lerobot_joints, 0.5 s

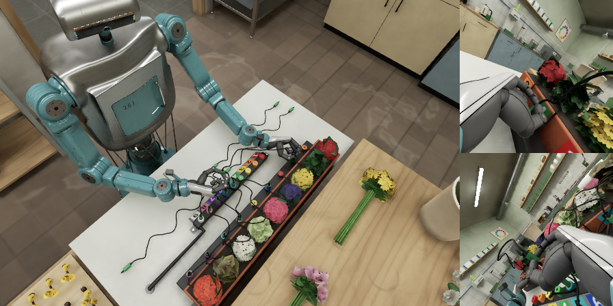R joints 20 6 -25 90 99 -22 10, 527 32 1016, 8 99 15, 100 -9 3, 2, tips 18 34 107, 18 57 107, 6 45 62. L joints 27 13 -17 73 -57 -41 160, 671 317 921, 96 -17 -21, -18 -98 -1, 0, tips 20 -38 105, 20 -52 108, 7 -45 63. Torso joints 336. Base. Camera 808 -325 1945, -30 40 -87, 74 67 5
{"right_j1.pos": 19.9, "right_j2.pos": 6.4, "right_j3.pos": -25.2, "right_j4.pos": 89.7, "right_j5.pos": 98.9, "right_j6.pos": -22.4, "right_j7.pos": 10.1, "right_grip.pos": 2, "right_thumb_x.pos": 18.0, "right_thumb_y.pos": 34.3, "right_thumb_z.pos": 106.5, "right_index_x.pos": 18.4, "right_index_y.pos": 57.2, "right_index_z.pos": 107.5, "right_middle_x.pos": 6.3, "right_middle_y.pos": 45.3, "right_middle_z.pos": 62.5, "left_j1.pos": 27.0, "left_j2.pos": 12.6, "left_j3.pos": -16.7, "left_j4.pos": 73.5, "left_j5.pos": -56.9, "left_j6.pos": -40.7, "left_j7.pos": 159.7, "left_grip.pos": 0, "left_thumb_x.pos": 19.8, "left_thumb_y.pos": -37.8, "left_thumb_z.pos": 104.7, "left_index_x.pos": 19.6, "left_index_y.pos": -52.0, "left_index_z.pos": 107.5, "left_middle_x.pos": 6.5, "left_middle_y.pos": -44.8, "left_middle_z.pos": 62.5, "t1.pos": 336.4, "forward.pos": 0.0, "left.pos": 0.0, "turn_left.pos": 0.0}

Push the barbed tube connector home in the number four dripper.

{"right_j1.pos": 19.9, "right_j2.pos": 6.5, "right_j3.pos": -25.3, "right_j4.pos": 89.8, "right_j5.pos": 98.8, "right_j6.pos": -22.3, "right_j7.pos": 10.3, "right_grip.pos": 0, "right_thumb_x.pos": 19.7, "right_thumb_y.pos": 49.6, "right_thumb_z.pos": 98.1, "right_index_x.pos": 22.4, "right_index_y.pos": 42.5, "right_index_z.pos": 97.7, "right_middle_x.pos": 6.4, "right_middle_y.pos": 45.3, "right_middle_z.pos": 62.4, "left_j1.pos": 26.7, "left_j2.pos": 12.9, "left_j3.pos": -16.7, "left_j4.pos": 76.1, "left_j5.pos": -53.1, "left_j6.pos": -42.4, "left_j7.pos": 155.7, "left_grip.pos": 0, "left_thumb_x.pos": 21.8, "left_thumb_y.pos": -60.8, "left_thumb_z.pos": 88.6, "left_index_x.pos": 24.6, "left_index_y.pos": -29.3, "left_index_z.pos": 89.1, "left_middle_x.pos": 6.5, "left_middle_y.pos": -44.9, "left_middle_z.pos": 62.6, "t1.pos": 336.2, "forward.pos": 0.0, "left.pos": 0.0, "turn_left.pos": 0.0}
